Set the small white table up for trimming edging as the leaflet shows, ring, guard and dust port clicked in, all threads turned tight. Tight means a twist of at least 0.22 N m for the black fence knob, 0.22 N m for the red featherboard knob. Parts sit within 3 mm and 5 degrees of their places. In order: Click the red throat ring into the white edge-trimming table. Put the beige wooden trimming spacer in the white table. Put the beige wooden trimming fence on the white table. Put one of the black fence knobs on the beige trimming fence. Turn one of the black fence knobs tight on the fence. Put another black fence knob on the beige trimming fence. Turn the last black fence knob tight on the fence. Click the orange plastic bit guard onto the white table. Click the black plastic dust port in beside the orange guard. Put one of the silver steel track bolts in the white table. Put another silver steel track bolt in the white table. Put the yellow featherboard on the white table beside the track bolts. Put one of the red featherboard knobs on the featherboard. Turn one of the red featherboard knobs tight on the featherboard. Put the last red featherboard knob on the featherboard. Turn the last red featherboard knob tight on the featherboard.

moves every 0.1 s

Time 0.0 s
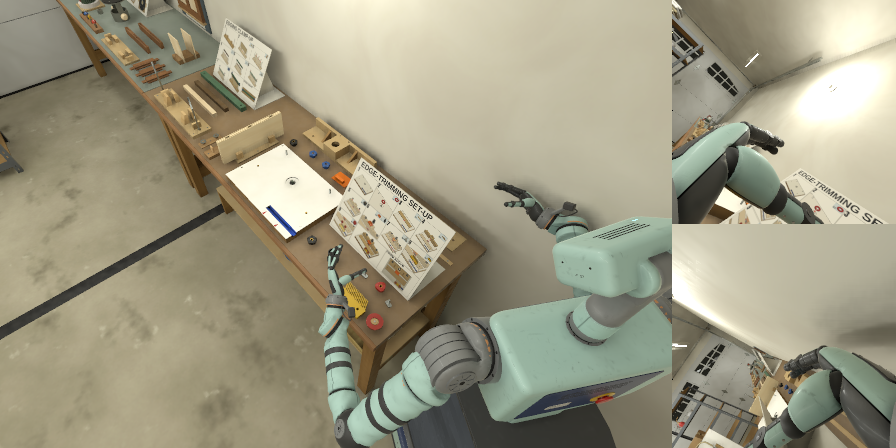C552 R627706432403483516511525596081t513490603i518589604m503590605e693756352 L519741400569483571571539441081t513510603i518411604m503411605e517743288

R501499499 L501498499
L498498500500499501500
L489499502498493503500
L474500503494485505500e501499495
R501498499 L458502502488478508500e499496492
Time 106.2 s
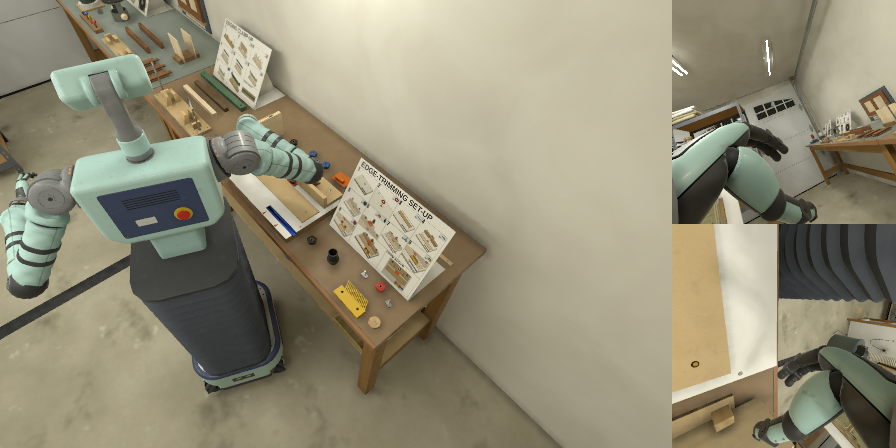C552 R411764542480568571445552435052t513507605i520572606m506572605e487736486 L240754493499561579546571446061t512497604i518424605m504424605e288741384

B505501446
B506501441
B506501436
B506501430
B507501426
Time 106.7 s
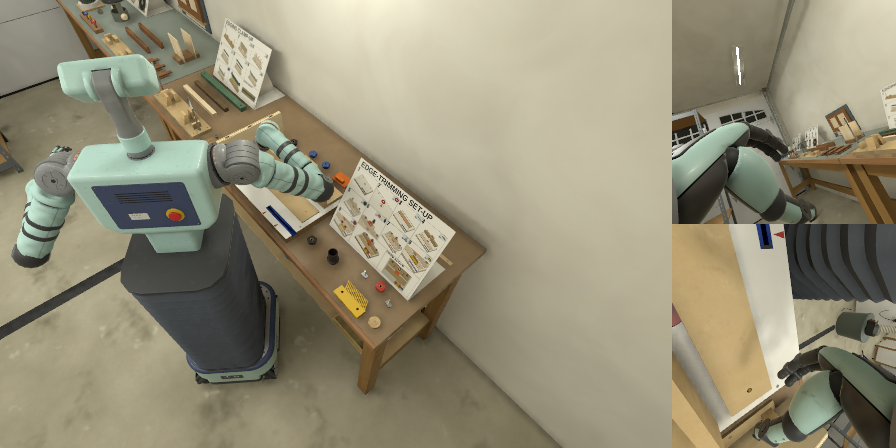C552 R435764535497568574431552450052t513507605i520572606m506572605e496736463 L257754528517561577532571437061t512497604i518424605m504424605e279741411

B507501424
B507501421
B508501419
B508501418
B507500418
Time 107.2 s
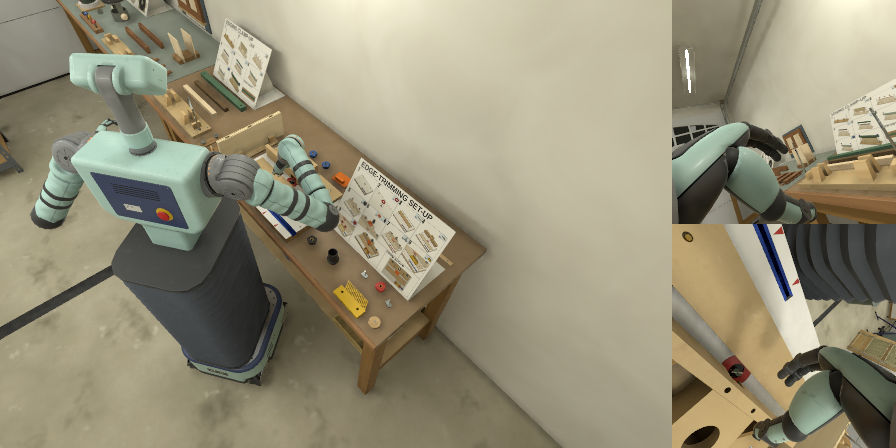C552 R463764519519568571419552473052t513507605i520572606m506572605e499736432 L291754566540561568511571430061t512497604i518424605m504424605e276741448

B507500420
B508501422
B507501424
B506501428
B506501432
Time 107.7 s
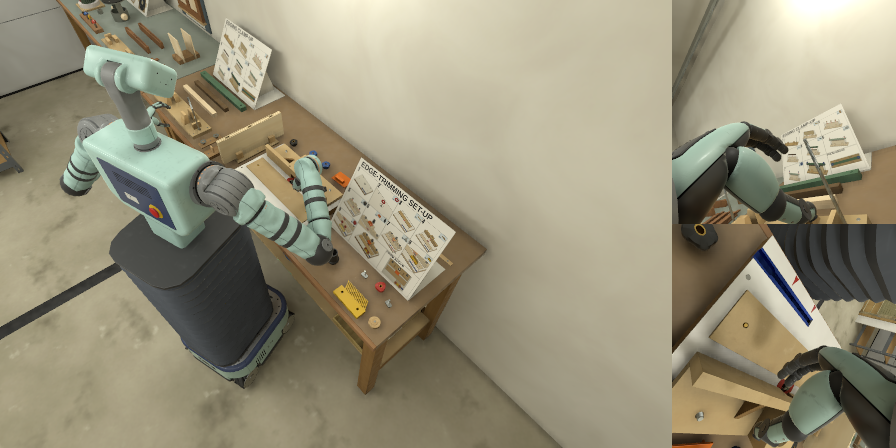C552 R482764498538568563415552495052t513507605i520572606m506572605e493736402 L329754589556561555492570429061t512497604i518424605m504424605e284741482

B506501437
B506501442
B505501448
B504500456
B503500463
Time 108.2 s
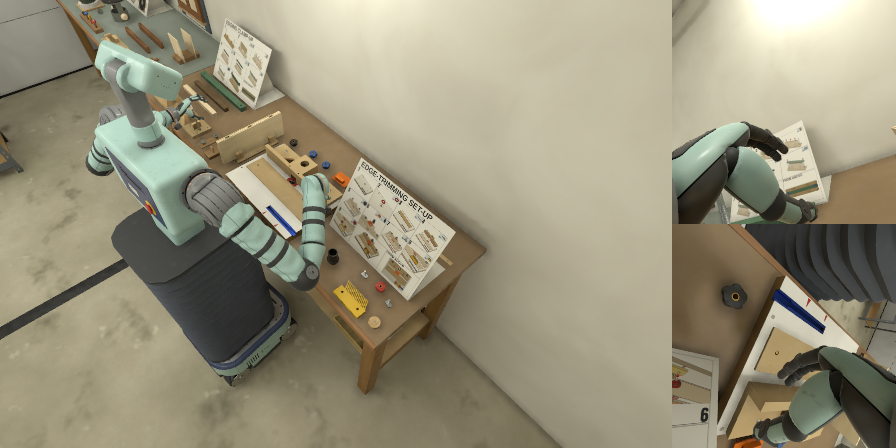C552 R494764477552568552416552515052t513507605i520572606m506572605e483736382 L367754601568561540476570433061t512497604i518424605m504424605e296741505

B503501470
B502501479
B501500487
hold
hold
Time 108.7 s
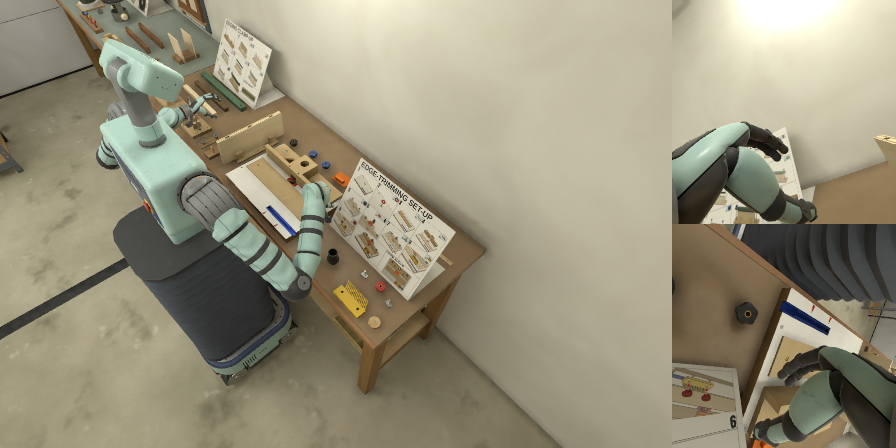C552 R497764469555568549417552521052t513507605i520572606m506572605e479736376 L379754602571561535471570435061t512497604i518424605m504424605e302741512

hold
R497498496498499502500
R494498492495499505500
R492498488492498507500
R491497485489498508500
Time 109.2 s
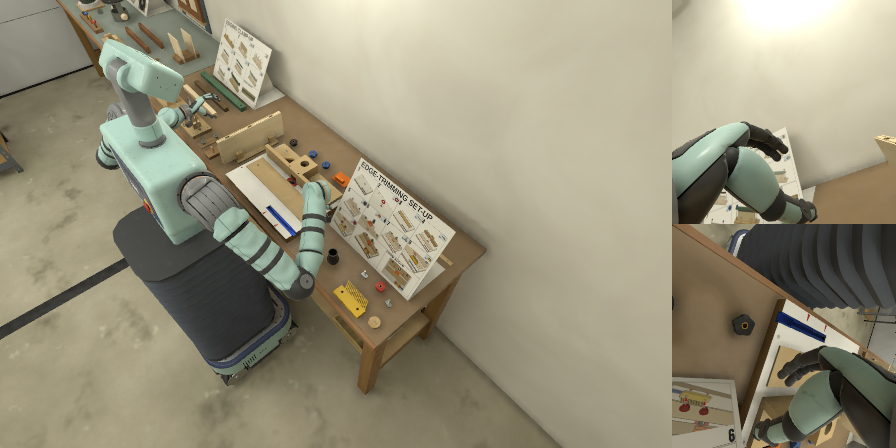C552 R494764466550574545414548516052t513507605i520572606m506572605e482732375 L378754602571561535471571435061t512497604i518424605m504424605e301741511

R490497483488497510500
R489498482487497511500
R489499483487497511500
R489500484487497511500
R491504486487496511500
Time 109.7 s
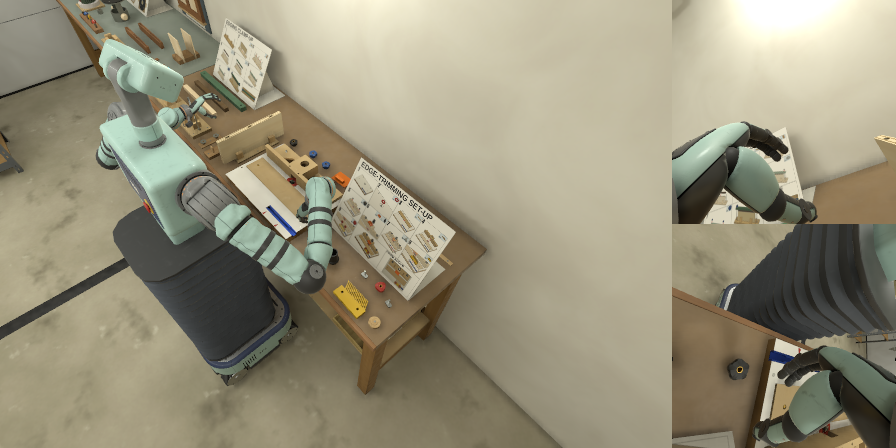C552 R488764457532591527405532502052t513507605i520572606m506572605e490722376 L379754602571561536471571435061t512497604i518424605m504424605e301741511

R494509490488496512500e507497511
R497516494488495512500
R499521497489495511500
R500523499490495510500
R500522500490495509500
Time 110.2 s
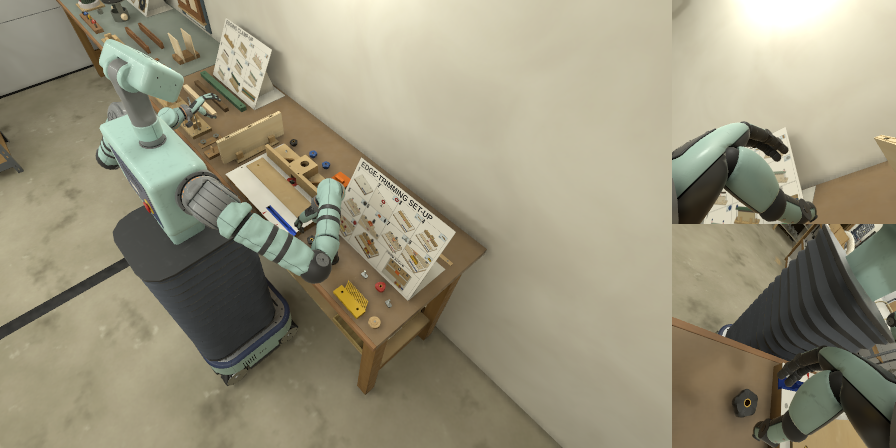C552 R485775453509599509401510489052t513507605i520572606m506572605e493723384 L379754602570561536471571435061t512497604i518424605m504424605e301741511

R501517501492496508500
R501512500495497506500
R500506499
R499501499499500500500
hold
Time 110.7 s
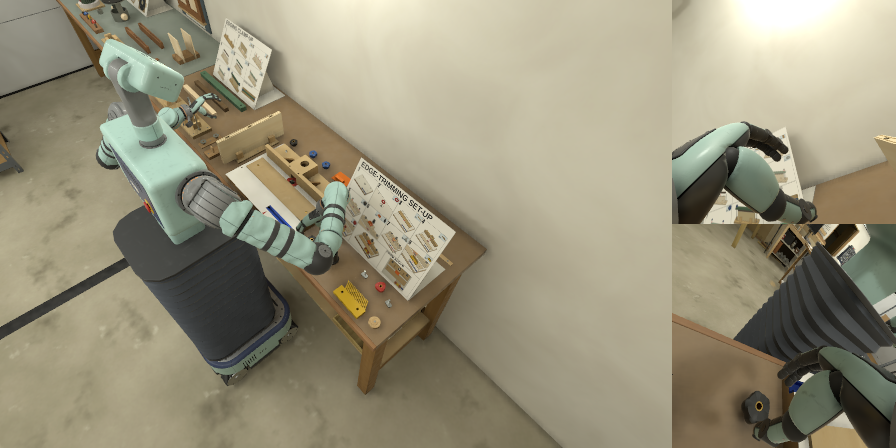C552 R485781453500600500401500484052t513507605i520572606m506572605e494725391 L379754602570561535471570435061t512497604i518424605m504424605e301741511

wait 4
R500499499
hold
hold
R499506499
R499514500
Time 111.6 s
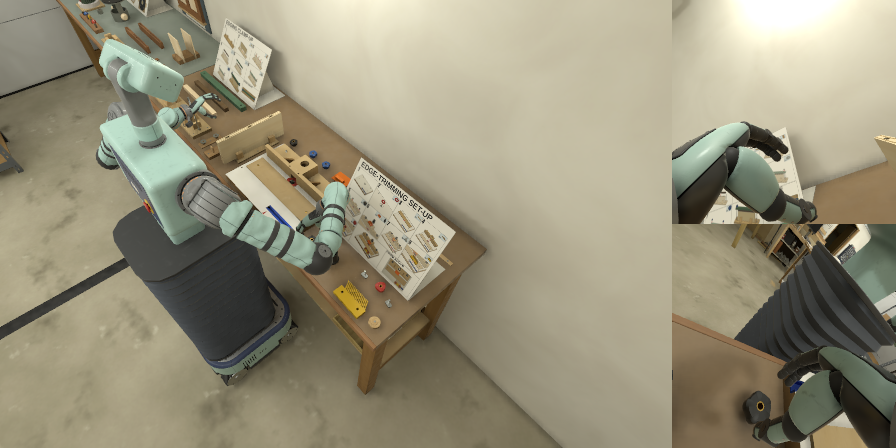C552 R485783453500600500401500484052t513507605i520572606m506572605e493726391 L379754602571561536471571435061t512497604i518424605m504424605e301741511

R499518500
R499518500
R500514499
R500509499
hold
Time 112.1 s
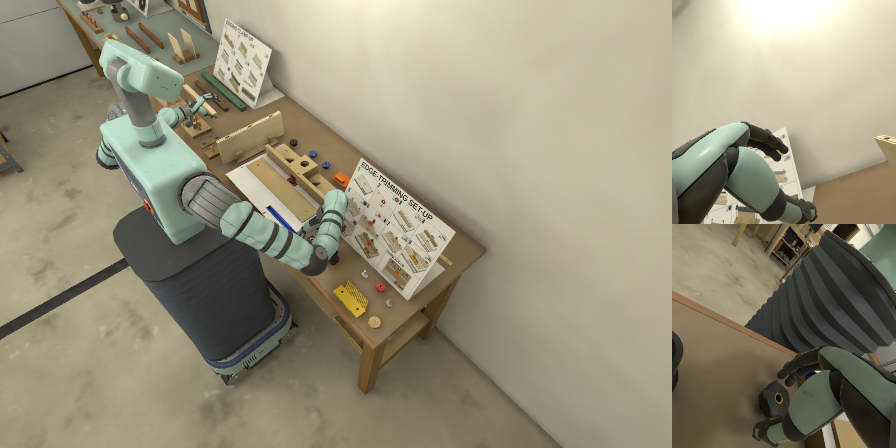C552 R485791453500600500401500484052t513507605i520572606m506572605e490731393 L379754602570561535471570435061t512497604i518424605m504424605e301741511

hold
hold
Rt500504500i500496500m500495500
hold
Ri500496500m500495500
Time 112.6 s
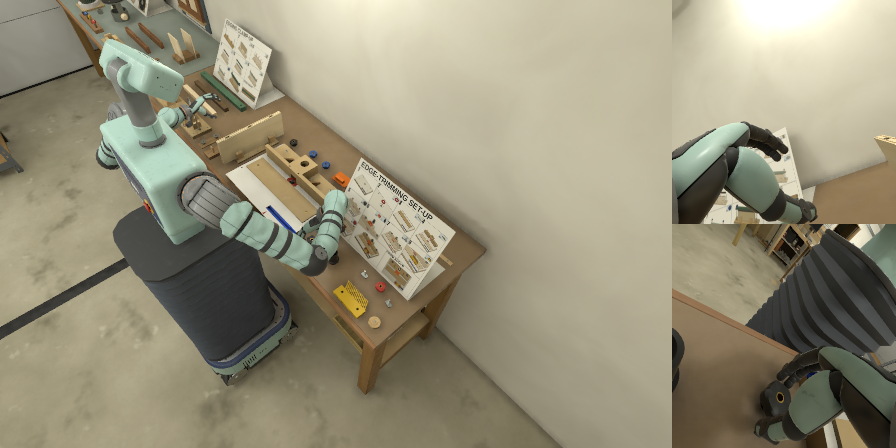C552 R485792453500600500401500484046t513510605i520569606m506568605e490731393 L379754602571561535471571435061t512497604i518424605m504424605e301741511

Rt500504500i500495500m500495500
Ri500495500m500495500
Rt500504500i500495500m500495500
Rt500504500i500494500m500495500
Rt500504500i500494500m500495500
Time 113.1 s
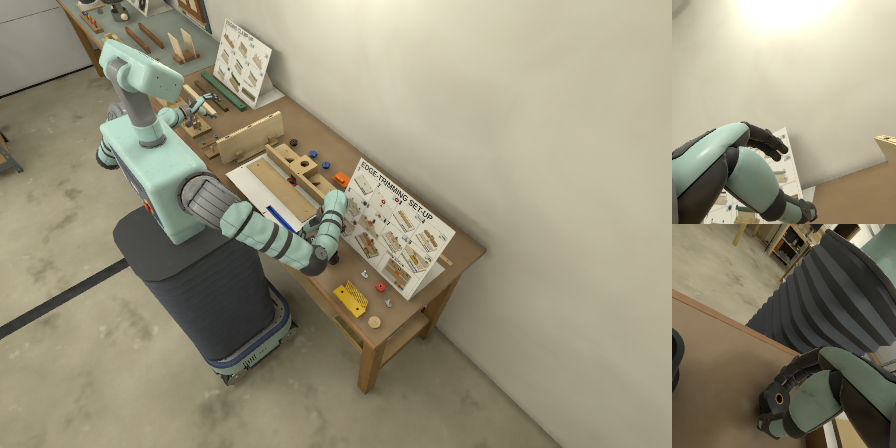C552 R485792453500600500401500484034t513514605i520561606m506561605e490731393 L379754602571561535471571435061t512497604i518424605m504424605e301741511

Rt500505500i500494500m500495500
Rt500500499m499500500
Rt500506499i500497499m500498499
Rt501512497i499496498m500496498
R499499500t501514497i499495498m500495498
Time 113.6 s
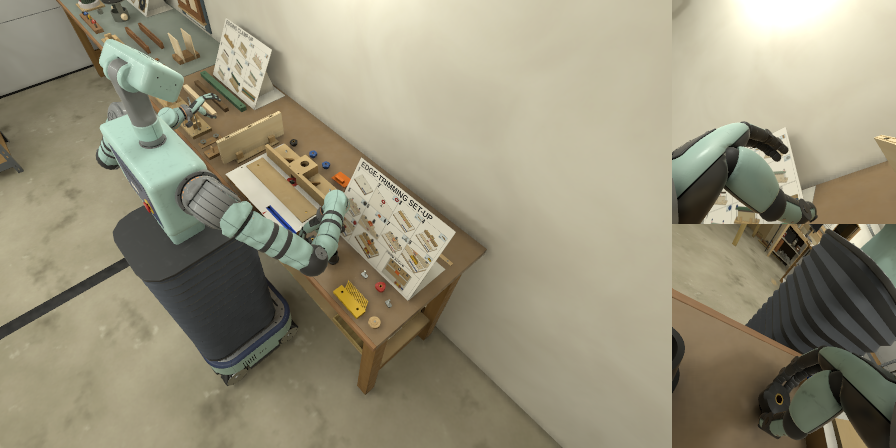C552 R485792453500600500401500484030t513516604i520559605m505559605e490731393 L379754602571561535471571435061t512497604i518424605m504424605e301741511

Rt501511498i499495499m500496499
hold
hold
R500492499
R500485499i500494499m500495499
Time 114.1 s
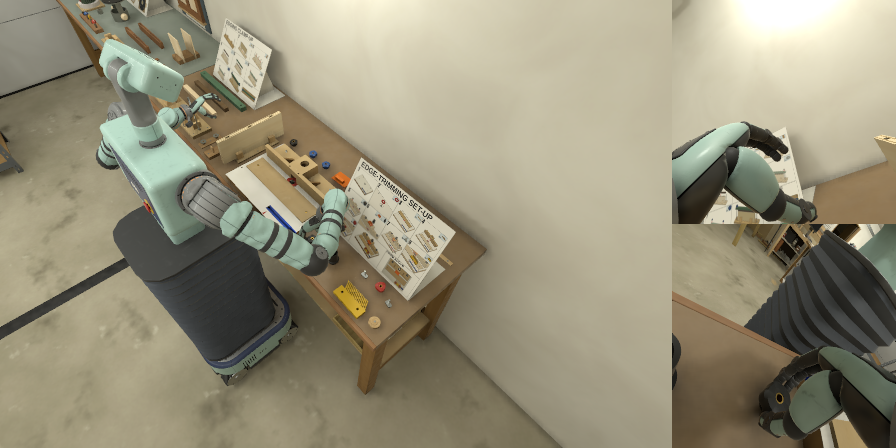C552 R485791454500600500401500484030t513516604i520559605m505559605e491730393 L379754602571561535471571435061t512497604i518424605m504424605e301741511

R500477499500501500500m500495498
R499471499500504500500t501511498i499493498e507488492
R499466499500508500500t501512498m500494498e507486489
R500462499500511501500t501513498i499493498
R501460500500514501500
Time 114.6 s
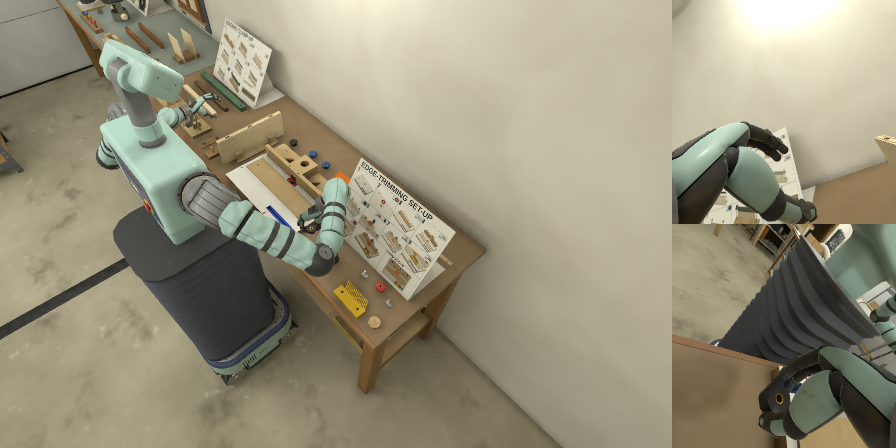C552 R485772454500600500400500497030t513516604i520559605m506559605e495722388 L379754602571561535471571435061t512497604i518424605m504424605e301741512

R502459502500517501500
R505461506500519501500t502514497
R508463511500519501500
R513467517500519501500
R517471521500519500500
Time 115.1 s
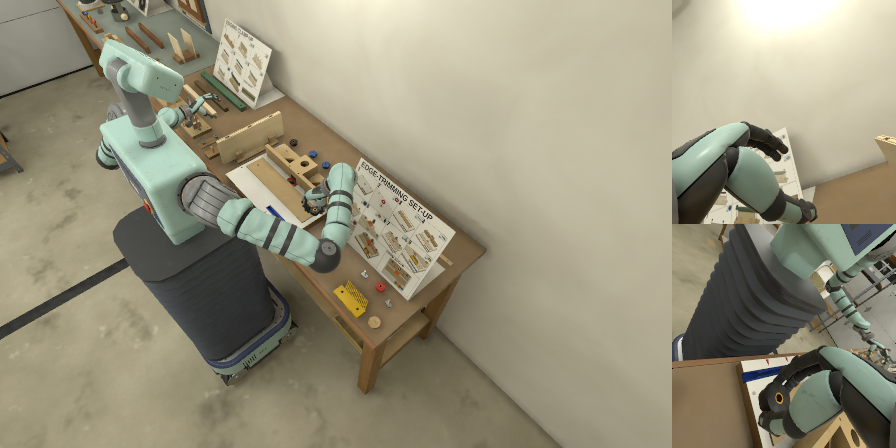C552 R490753460500600500405500532030t513517604i520559605m506559605e499711384 L379754602571561536471571435061t512497604i518424605m504424605e301741511

R518474525501519500500
R517478529501518500500
R514483532500518500500
R510488535500519500500
R507493538501519499500
